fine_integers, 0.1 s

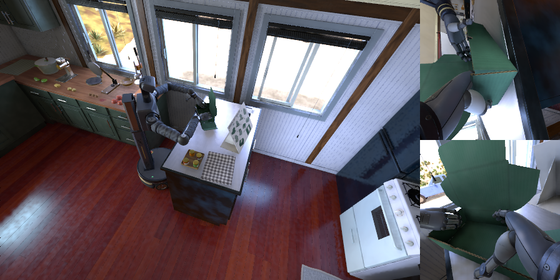R 568 -38 73, 5 76 -65, 99 4 13, 96, tips 15 -24 116, 21 118 117, 4 118 118, -14 118 115, -30 118 91. L 620 154 34, 71 1 -70, -3 100 -2, 4, tips 5 -39 122, 21 -58 124, 4 -59 124, -13 -60 121, -27 -60 109. Base. Camera 196 -1511 1327, 20 65 -73, 97 -25 4
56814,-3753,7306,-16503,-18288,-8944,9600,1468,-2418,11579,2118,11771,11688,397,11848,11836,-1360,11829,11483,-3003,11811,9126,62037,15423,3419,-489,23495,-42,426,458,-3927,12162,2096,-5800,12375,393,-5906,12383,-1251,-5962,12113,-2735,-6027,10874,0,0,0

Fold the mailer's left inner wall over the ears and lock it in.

57125,-3567,6844,-16490,-18144,-8800,9600,1470,-2169,11829,2115,11573,11836,393,11590,11989,-1460,11281,11831,-2753,11412,9475,62022,15471,2653,-429,23506,-50,0,1551,-5528,11657,2066,-5344,12216,411,-5567,12272,-1254,-5701,12019,-2720,-5974,10858,-24,0,3
